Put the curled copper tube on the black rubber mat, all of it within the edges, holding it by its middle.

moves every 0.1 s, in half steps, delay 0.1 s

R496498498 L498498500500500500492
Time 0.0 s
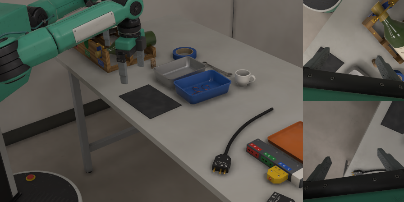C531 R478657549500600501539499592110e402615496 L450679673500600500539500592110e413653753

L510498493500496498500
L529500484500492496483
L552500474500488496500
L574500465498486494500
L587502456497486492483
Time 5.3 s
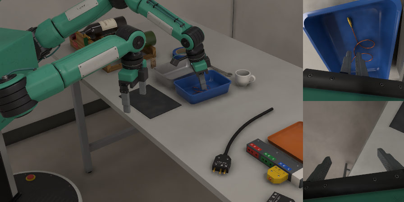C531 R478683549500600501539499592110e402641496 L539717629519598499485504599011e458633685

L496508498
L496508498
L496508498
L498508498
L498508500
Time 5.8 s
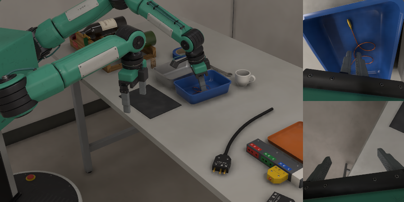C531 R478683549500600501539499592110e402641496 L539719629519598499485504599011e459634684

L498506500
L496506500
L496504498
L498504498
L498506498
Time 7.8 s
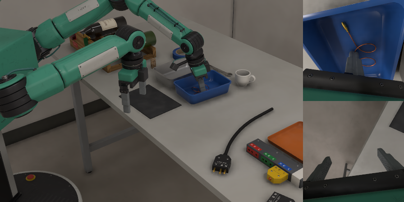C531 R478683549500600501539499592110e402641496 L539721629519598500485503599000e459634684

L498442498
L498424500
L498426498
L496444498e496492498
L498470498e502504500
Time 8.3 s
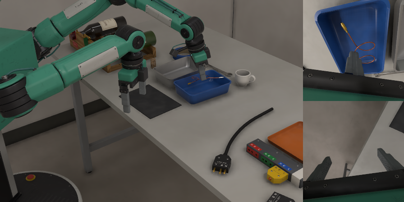C531 R478683549500600501539499592110e402641496 L539704629519598499485504599000e456629685

L498490500
hold
hold
hold
L478496496500512500500
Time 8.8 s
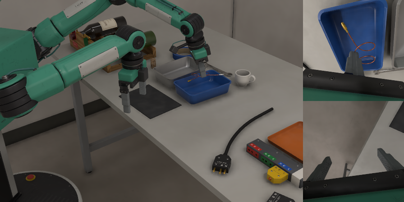C531 R478683549500600501539499592110e402641496 L539704629519598499485503599000e456629686

L455498491500526500500
L433496489500532500500
L415498484502536500500
L407498482502538500500
L404500480500538502500
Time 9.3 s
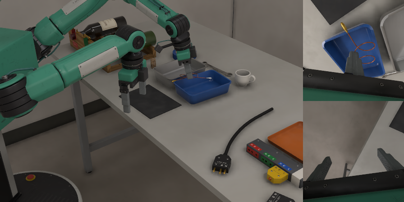C531 R478683549500600501539499592110e402641496 L520703626519598494516503599000e450625697

L407500482500538502500
L407500482500536502500
L407502482500536502500
L406506480500538502500
L411518482500538502500
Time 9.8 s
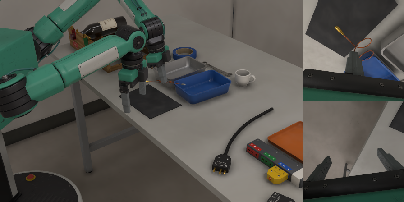C531 R478683549500600501539499592110e402641496 L495705622515598488549503587000e444624707

L421530485500538502500
L445542490500538500500
L472550494500534500500
L488544497500520502500
L496530498
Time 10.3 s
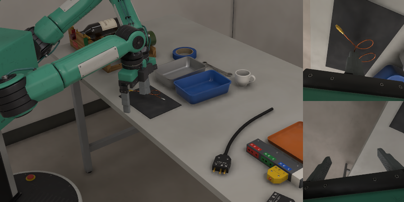C531 R478683549500600501539499592110e402641496 L483715619511598484573503569000e445628710

L498514500500502500500
L496502500
hold
hold
hold
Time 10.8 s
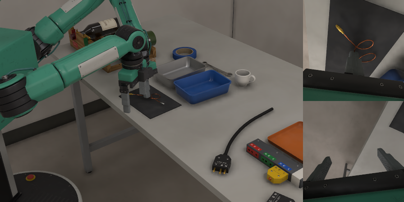C531 R478683549500600501539499592110e402641496 L483718619510598484574503568000e446629709

hold
L498500500
L498504500
L498508498
L498510498
L498508500
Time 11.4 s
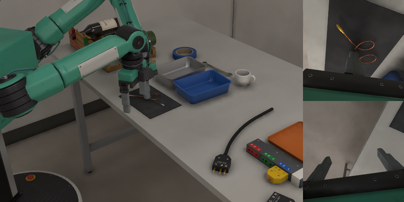C531 R478683549500600501539499592110e402641496 L483720619510598484574503568000e447630709

L498506500
L498504500
L498502498
L498498498
hold
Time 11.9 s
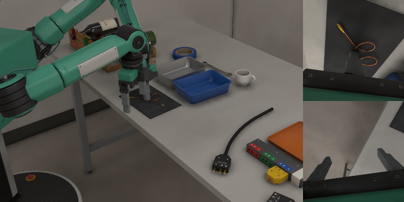C531 R478683549500600501539499592110e402641496 L483721619510598484574503568000e447630708

L498498500
hold
hold
hold
L498498498500500500510
L498498498500500500509
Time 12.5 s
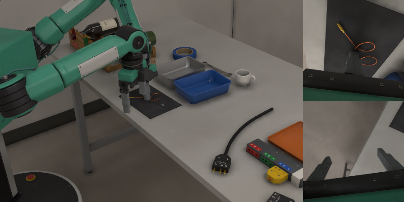C531 R478683549500600501539499592110e402641496 L483721619510598484574503568000e447630709

hold
hold
L498496500
L498488500
L498472500
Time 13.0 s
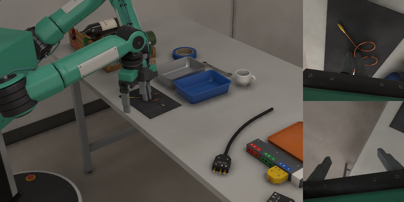C531 R478683549500600501539499592110e402641496 L483721620510598484574503568008e447630709

L498446498
L498424498500500500540
L498408498500500500540
L498406498500500500540
L498420498500500500540
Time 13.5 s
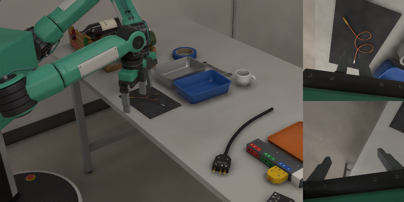C531 R478683549500600501539499592110e402641496 L483703619510598484574504567044e441624712

L498440498502498500540
L496466498502500500537
L498488498500500500500
hold
L498500500
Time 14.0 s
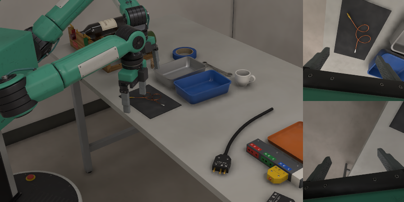C531 R478683549500600501539499592110e402641496 L483692619510598484573503568110e439621712

hold
hold
hold
hold
hold
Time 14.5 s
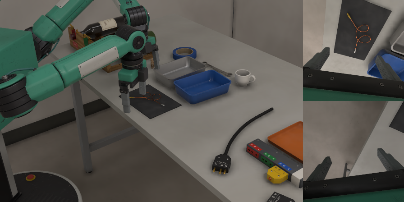C531 R478683549500600501539499592110e402641496 L483692619510598484573503568110e439621712

hold
hold
hold
hold
hold
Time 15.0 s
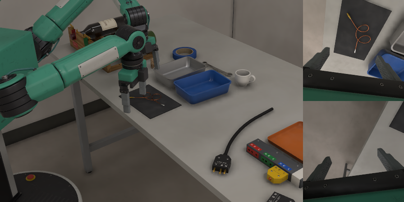C531 R478683549500600501539499592110e402641496 L483692619510598484573503568110e439621712

done
